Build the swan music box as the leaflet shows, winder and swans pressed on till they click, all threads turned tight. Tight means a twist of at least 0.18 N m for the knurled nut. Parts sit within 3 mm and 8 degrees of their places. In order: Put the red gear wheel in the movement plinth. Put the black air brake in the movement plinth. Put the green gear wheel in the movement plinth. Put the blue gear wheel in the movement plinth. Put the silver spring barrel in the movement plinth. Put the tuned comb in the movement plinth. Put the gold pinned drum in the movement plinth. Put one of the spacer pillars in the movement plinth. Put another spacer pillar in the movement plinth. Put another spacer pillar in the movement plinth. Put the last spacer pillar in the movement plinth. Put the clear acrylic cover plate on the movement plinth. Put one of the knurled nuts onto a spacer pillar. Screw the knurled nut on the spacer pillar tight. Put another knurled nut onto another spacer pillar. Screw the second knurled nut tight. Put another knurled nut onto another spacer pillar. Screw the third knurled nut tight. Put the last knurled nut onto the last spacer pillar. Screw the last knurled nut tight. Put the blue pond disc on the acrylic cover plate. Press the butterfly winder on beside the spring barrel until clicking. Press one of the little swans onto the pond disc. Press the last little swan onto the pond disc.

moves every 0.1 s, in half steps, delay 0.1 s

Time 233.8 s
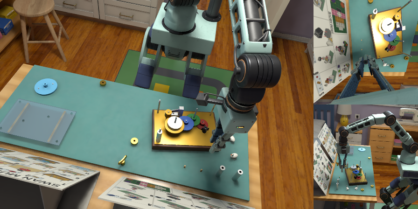C551 R557648340500600500493500600015e550555423

R540476573500478500500
R533488562500480500500
R524504540502486500500
R511510520
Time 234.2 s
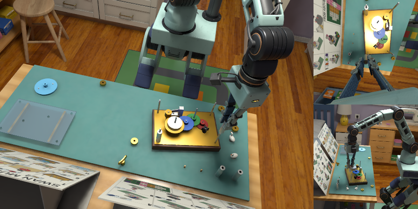C551 R565644355500600499476501597015e552545436

R504510507502498500500
hold
R500502500
hold
hold
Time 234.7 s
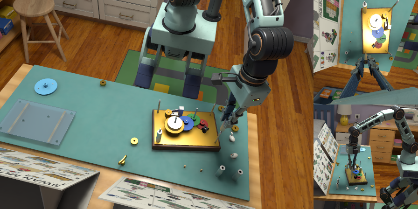C551 R566646356500600500475500597015e552544437

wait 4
R500504500
R500506500498500499500
R500508500
R500508500
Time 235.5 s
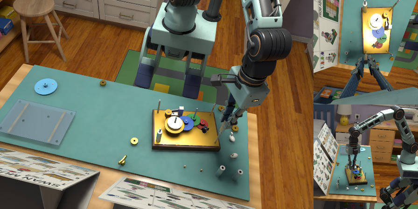C551 R566647356500600499475501597015e552544437

R502510500
R500510500
R500518500
R500528500
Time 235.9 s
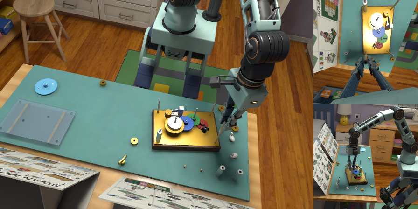C551 R566649356501600499475501597015e552545436

R500540500
R500548500
R500556500
R500552500
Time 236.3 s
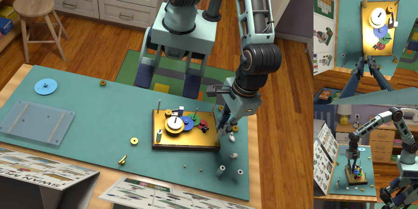C551 R566657356500600499475501597015e553547433

R500540500e496510484
R500528502
R500516500
R500508500
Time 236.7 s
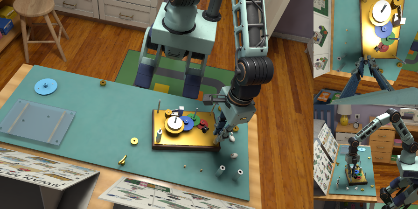C551 R566667356501600499475501597015e552549430

R500502500
hold
hold
R500502500500500500510
R500502500500500500507
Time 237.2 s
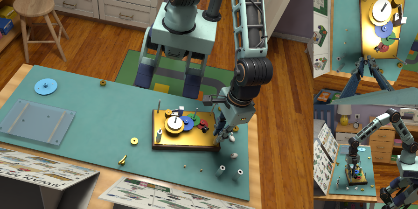C551 R566667356501600499475501597015e553550430

hold
hold
R500490500
R500472500
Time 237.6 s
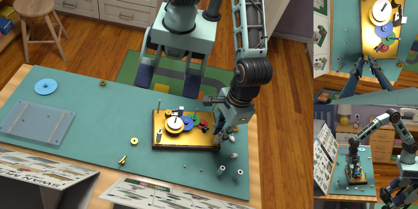C551 R566667356501600499475501597022e553550429

R500452498
R500440498
R502446481500500500507
R501464454
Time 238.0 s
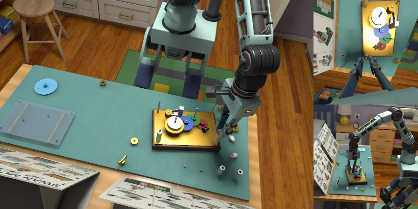C551 R566657356501600499475501597022e552547433

R501488428502500501500
R502512413
R502528415
R501534428500500500500
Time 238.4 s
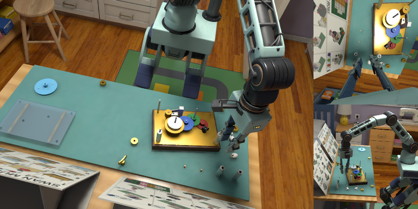C551 R567655340500600500475500597029e553555424

R501532451
R500528473
R500518490
R500510498
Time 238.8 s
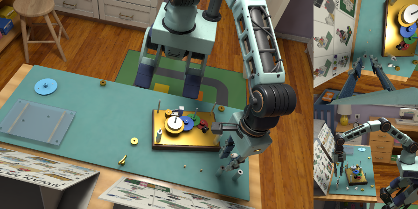C551 R566662331500600501475499597029e554567414

R500504500
hold
hold
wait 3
R500518498
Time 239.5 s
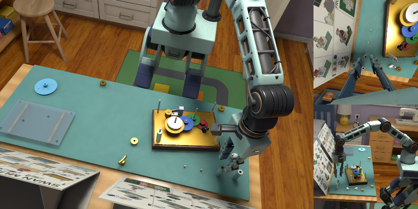C551 R566662330500600500475500597029e554567414

R500534498
R500542498
R500538500
R500534500
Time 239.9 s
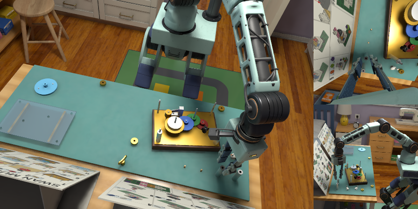C551 R566667330500600500475500597029e554569412

R500526500
R500516500
R500508500
hold
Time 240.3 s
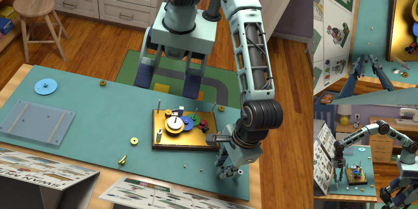C551 R566674330500600500475500597029e554572411

R500500500500500500471
hold
hold
hold
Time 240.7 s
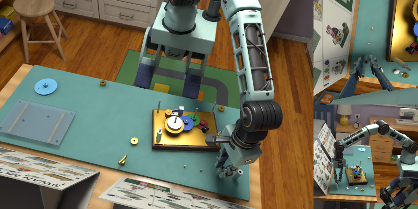C551 R566674330500600500475500597017e554572411

hold
hold
hold
hold
R500480500
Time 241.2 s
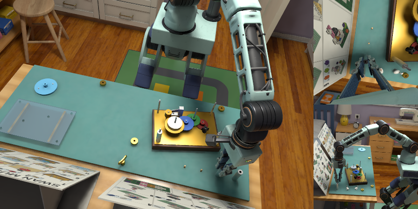C551 R566674330500600500475500597014e554572411

R500456500
R500438502
R501434504
R500432508
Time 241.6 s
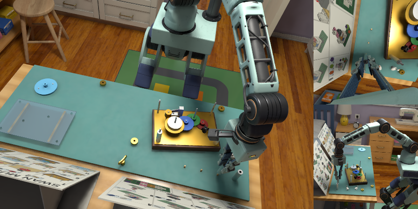C551 R566666330500600500475500597014e554568413

R500432516
R500436533
R500444551
R497456575
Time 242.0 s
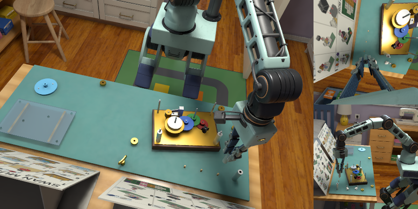C551 R566653333500600499475501597014e553560419

R498472593502500501500
R498486603
R498494605
R497498608
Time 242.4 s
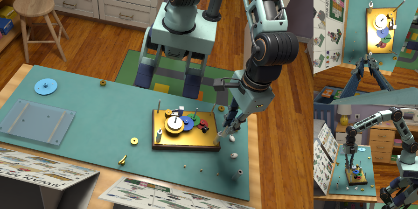C551 R566645353500600499475501597014e552545435

R499498607
R499498599
R499500582
R499504558
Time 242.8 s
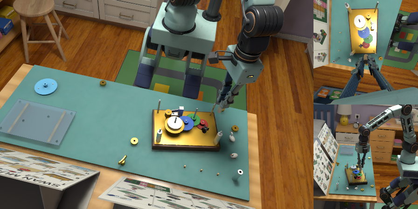C551 R566645376500600499475501597014e549535453

R500506533
R499506515
R501504504
R500502500
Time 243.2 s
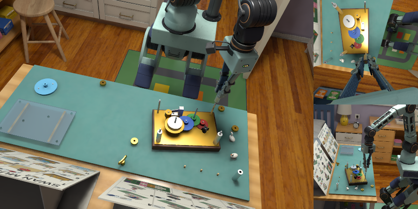C551 R566646385500600500475500597014e547533459

hold
hold
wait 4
R500504500498500500500
R500506500
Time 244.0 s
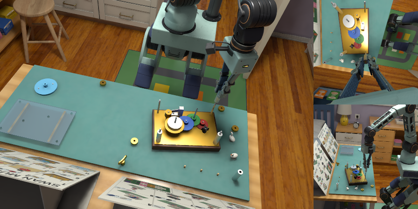C551 R566646385500600500475500597014e548533459

R500508500498500499500
R500508500
R500508500
R500510500
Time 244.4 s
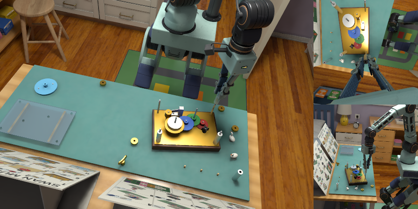C551 R566648385500600499475501597014e548533459

R500518500
R500528500
R500542500
R500550500
